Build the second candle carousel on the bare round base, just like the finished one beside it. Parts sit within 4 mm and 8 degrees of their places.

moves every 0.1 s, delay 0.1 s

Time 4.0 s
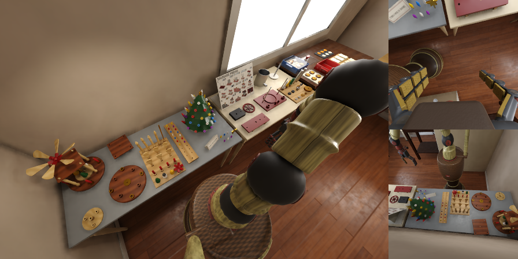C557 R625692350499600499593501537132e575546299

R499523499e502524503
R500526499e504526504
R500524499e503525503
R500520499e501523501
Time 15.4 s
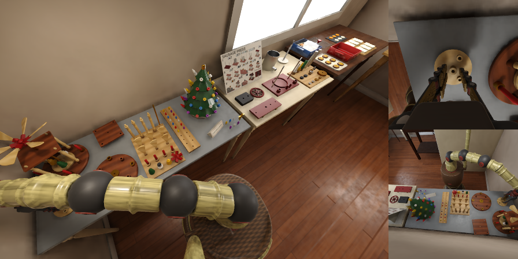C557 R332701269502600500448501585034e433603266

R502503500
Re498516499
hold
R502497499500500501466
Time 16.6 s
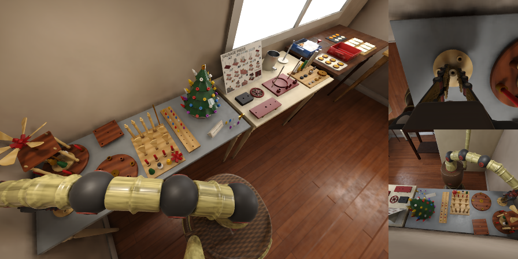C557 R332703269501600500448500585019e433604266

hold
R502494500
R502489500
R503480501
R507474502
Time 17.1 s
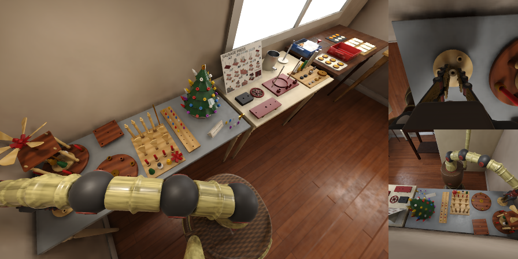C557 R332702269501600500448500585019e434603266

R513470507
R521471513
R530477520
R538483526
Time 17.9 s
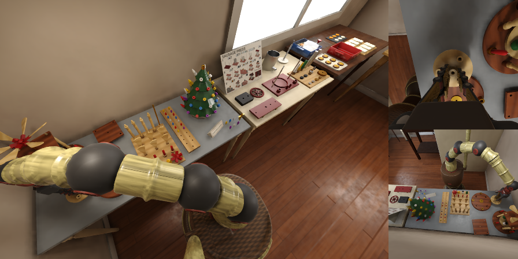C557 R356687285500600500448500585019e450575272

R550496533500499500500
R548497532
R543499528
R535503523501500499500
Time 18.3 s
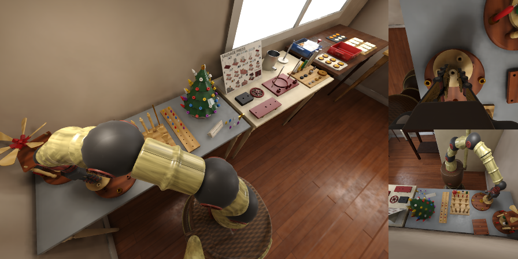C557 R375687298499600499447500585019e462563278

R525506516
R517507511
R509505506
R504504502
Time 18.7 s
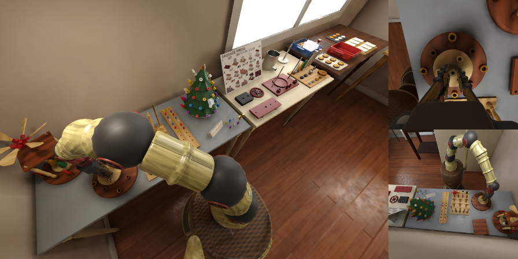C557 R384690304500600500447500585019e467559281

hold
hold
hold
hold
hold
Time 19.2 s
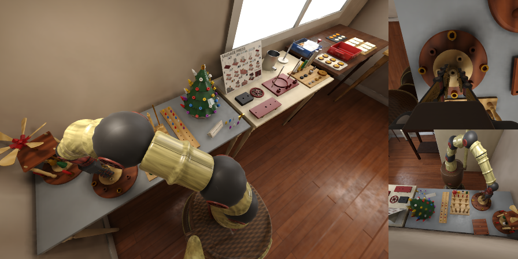C557 R384691305500600500447500585019e467560281

hold
R501498499
hold
R501498499
hold
hold
R501498499
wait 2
R502499500
R503500501
R504501502
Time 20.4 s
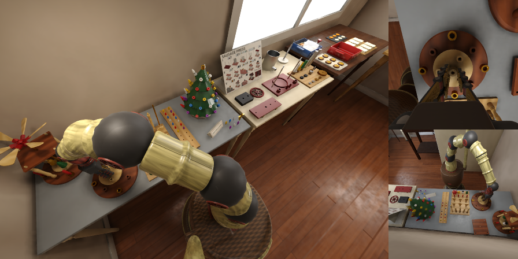C557 R384691304500600500447500585019e467560281

R504501502
R504502502
R503502502
R503502501
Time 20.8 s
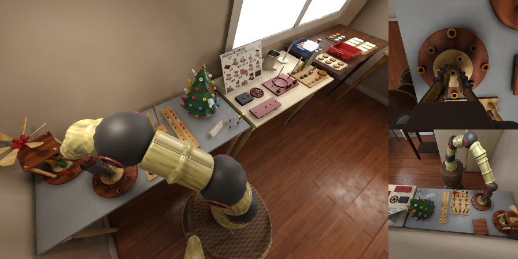C557 R385692305500600500447500585019e467560282

R502502500
R502502500
R501502500
R501502500
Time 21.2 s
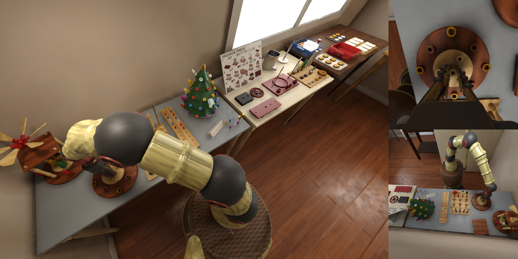C557 R386694306500600500447500585019e467561282

R501503499
R501504499
R501504499
R501503500
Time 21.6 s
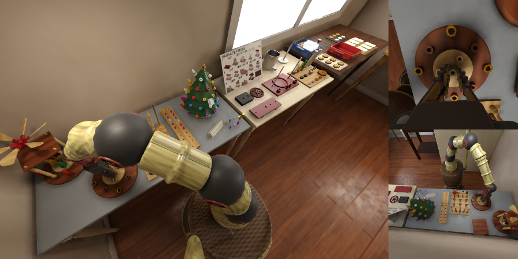C557 R386697306500600500447500585019e466562282

R501498500
hold
hold
hold
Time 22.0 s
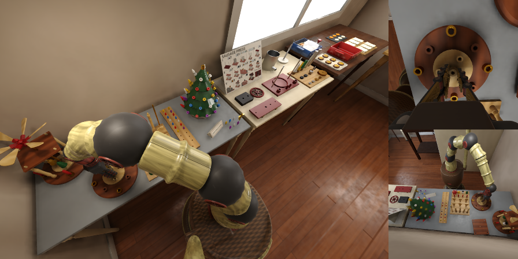C557 R386697306500600500447500585019e466562283

hold
hold
R502498499500500500514
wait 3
R501498500
hold
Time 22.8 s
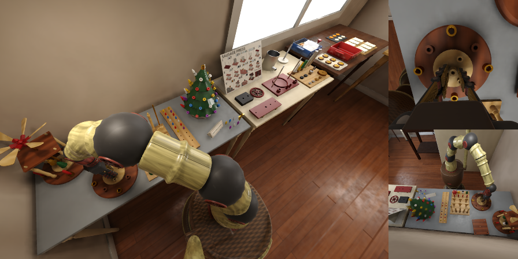C557 R386697306500600500447500585030e466562283

hold
hold
R501497499
R501495499
R503489500
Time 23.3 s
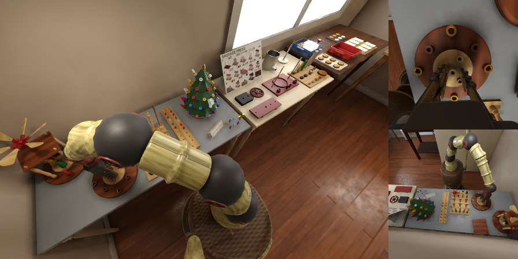C557 R386696306500600500447500585033e466562283

R507484500500500501514
R515478502
R525477503500500500500
R536478505
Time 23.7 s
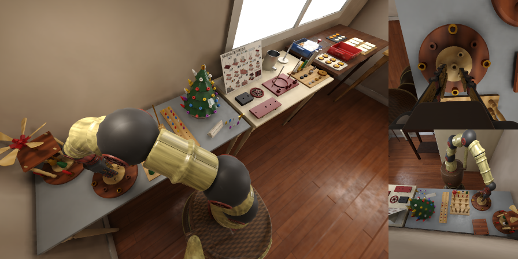C557 R390690306499600500447500585033e470558282

R545482505
R553486506
R558489507
R561491508
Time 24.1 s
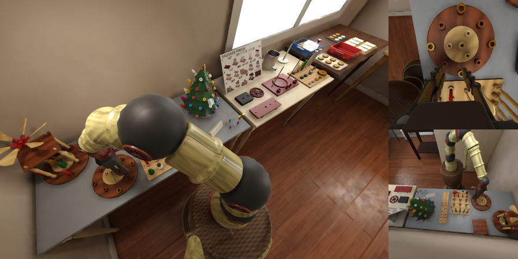C557 R408684309499600500447500585047e483549281

R561492508
R560493508
R557493508
R551496507501501499500
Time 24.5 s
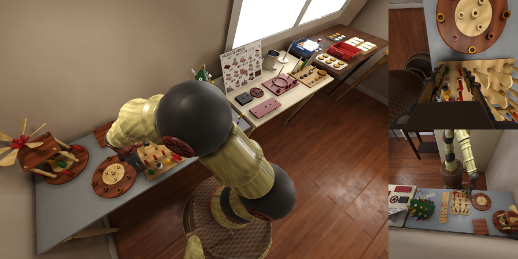C557 R431681312499600500447500585047e500541279

R543500505
R531504504
R520506503
R511506501
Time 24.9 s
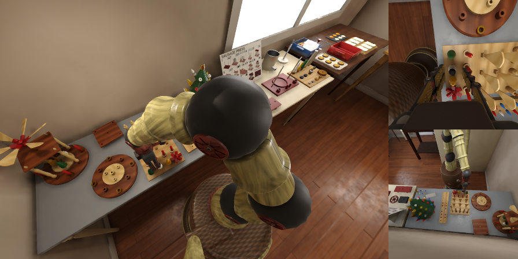C557 R446682314499600500448499585047e510538277

R504504500
R501501500
hold
hold
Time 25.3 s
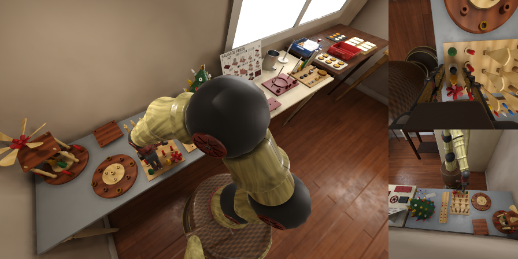C557 R448684314500600500448500585047e510538277

hold
R501499499
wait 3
R502500500
R503503501500499499500
R504508501
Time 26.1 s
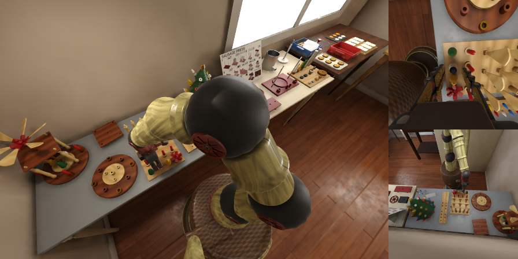C557 R448684314500600500448500585047e510538277

R504514502499500499500
R504520501499500499500
R504525501
R503525500
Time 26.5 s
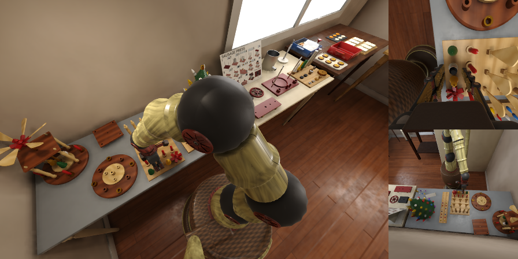C557 R449690315502600499447502585047e506541280

R502522500
R502515499
R501508499
R501502499
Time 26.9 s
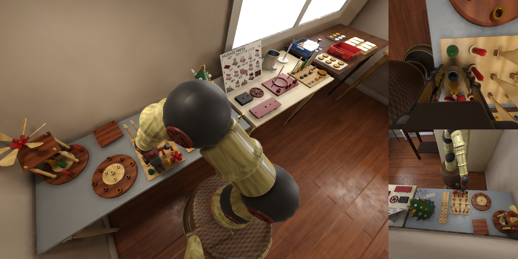C557 R450700315502600499447502585047e501545284

hold
hold
R501498500501500500460
R501498500500500500460
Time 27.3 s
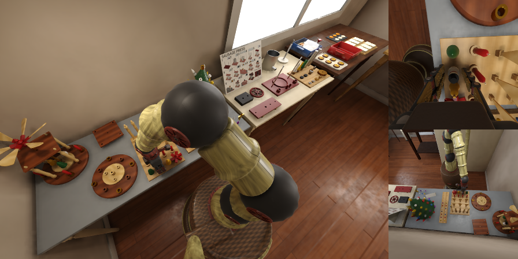C557 R450701315502600499447502585047e500545284

R501499499500500500460
R501499500
R501498500500500500460
R501498500500500500466
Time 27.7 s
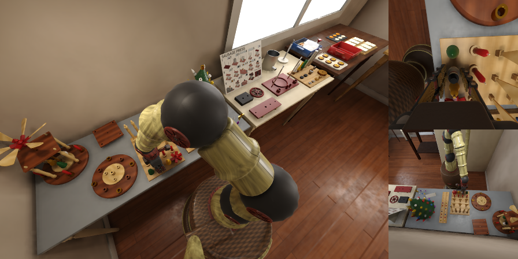C557 R450701315502600499447502585034e500545284

hold
hold
hold
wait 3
R501495499
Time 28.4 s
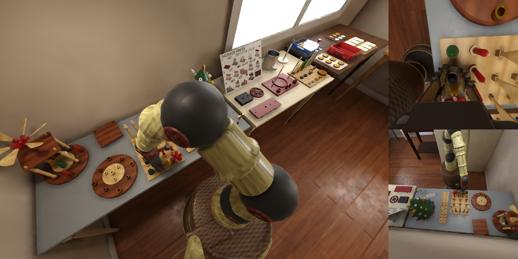C557 R450701315502600499447502585029e500545284

R501490499
R501481499
R501473499
R499465500500499500500
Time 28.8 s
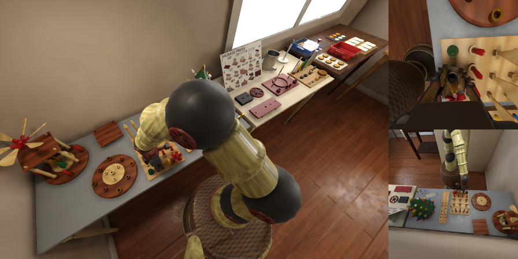C557 R450698314502600499447501585029e502544283

R495462499500498500500
R485465499500496500500
R476472498500494500500
R464483497500492500500
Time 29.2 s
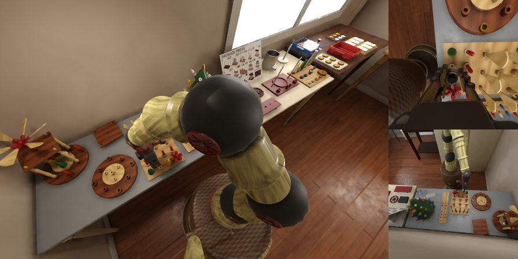C557 R445682315501600500444501583029e508538278

R456493496500490500500
R449501495499487500500
R444504495499486501500
R443505496500486501500
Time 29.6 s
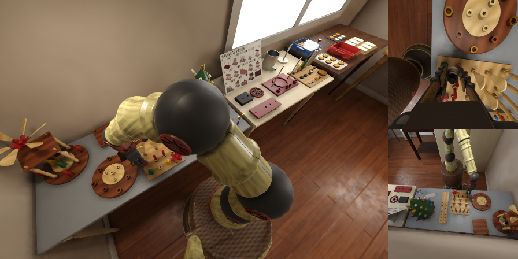C557 R427681313503600499432502573029e499541280

R444505495500486502500
R445506495500486502500
R447506496500487502500
R454509496500488501500
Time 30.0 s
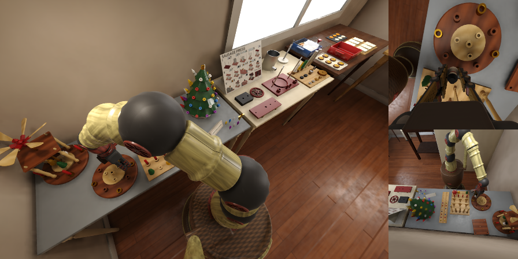C557 R407683312503600500420502560029e483549282

R463510497500491501500
R474510498500493502500
R484509499500496502500
R493506499500498501500
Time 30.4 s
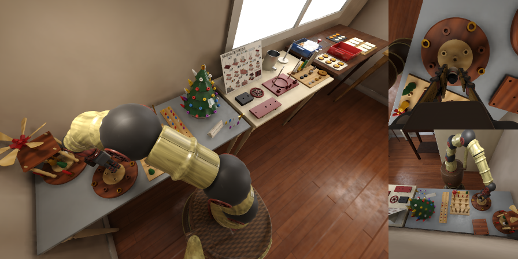C557 R390688311502600500412502548029e472557284

R498504499
hold
hold
hold
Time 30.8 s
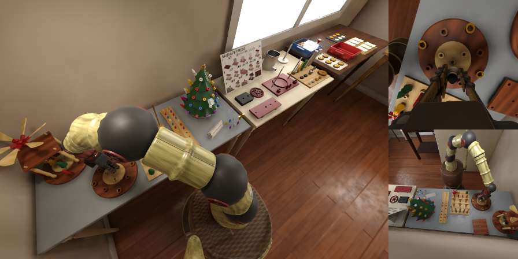C557 R388690311502600500412502547029e469559284

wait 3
R502499501
R503499502
R504499503
R504499504
R504499505
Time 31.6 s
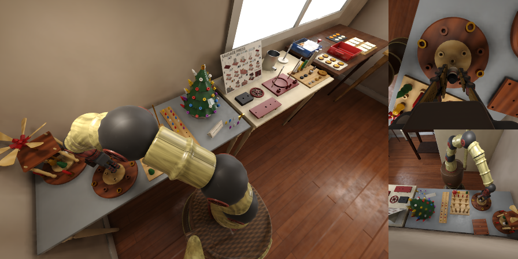C557 R389691311502600500412502547029e469559284

R504499505
R504499504
R505500503
R504500503
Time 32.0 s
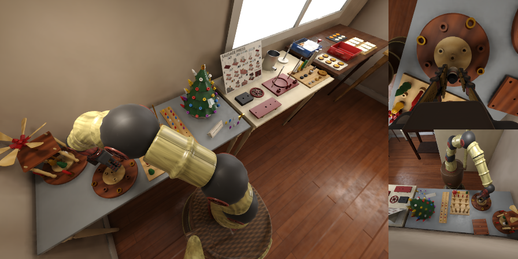C557 R390691313502600500412502547029e470559285

R503501501
R501502500
R501503499
R501503499
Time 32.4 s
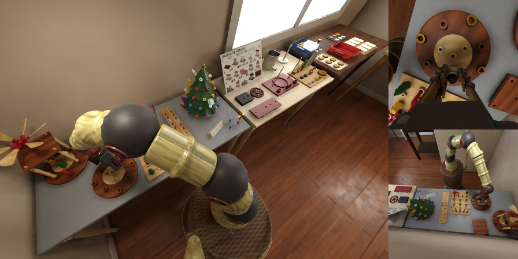C557 R391692314502600500412502547029e469560286

R501503499
R501503500
R501503500
R502503500
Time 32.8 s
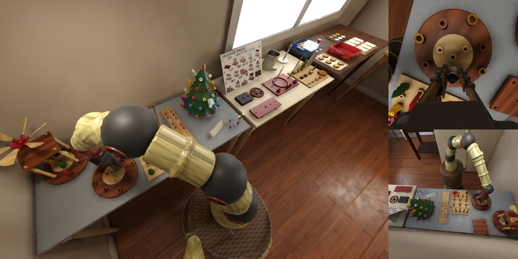C557 R391694314502600500412502547029e469561286

R502503499
R501502499
hold
hold
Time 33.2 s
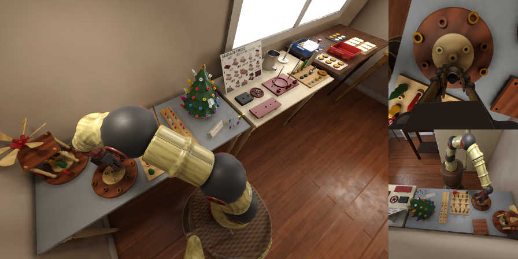C557 R391696314502600500412502547029e468561286

R501498499
hold
hold
hold
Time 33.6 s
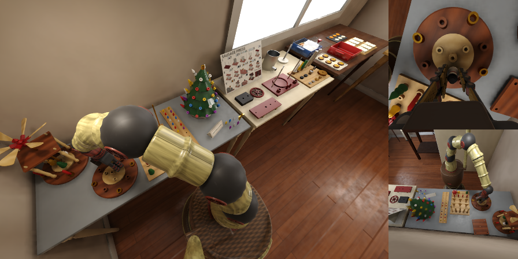C557 R391696314502600500412502547029e468561286

R501499500500500500518
hold
hold
hold
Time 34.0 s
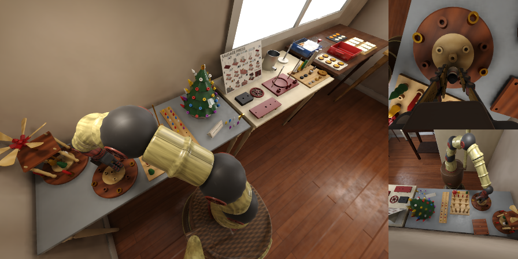C557 R391696314502600500412502547029e468561287

hold
hold
hold
hold
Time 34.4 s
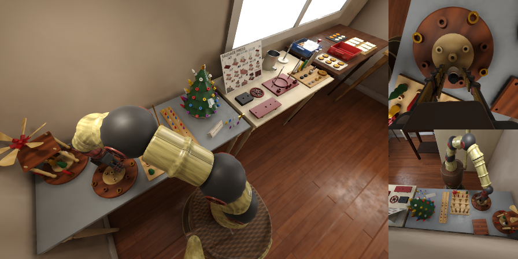C557 R391696314502600500412502547047e468562287

hold
hold
hold
hold
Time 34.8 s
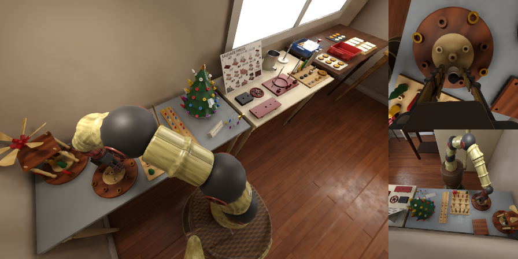C557 R391696314502600500412502547047e468561287

hold
hold
R502495499
R502491499
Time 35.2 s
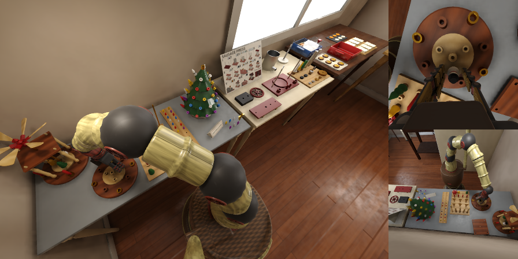C557 R391696314502600500412502547047e468561286

R501482499
R501475499
R502467500
R505462500
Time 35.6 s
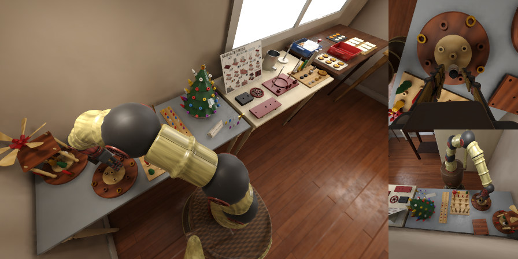C557 R391690314502600500412502547047e470559286

R512463501500502500500
R521469502500504500500
R533479503500507500500
R541488504500509500500
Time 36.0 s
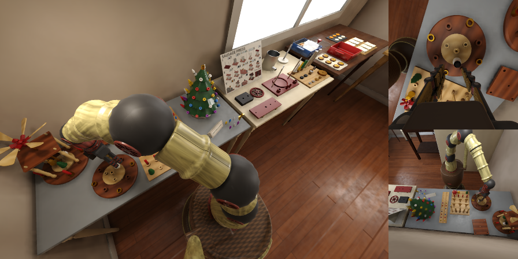C557 R396676315502600500414501550047e478551284

R550498505500510500500
R554504506500511500500
R558507506500512499500
R559507506500512499500
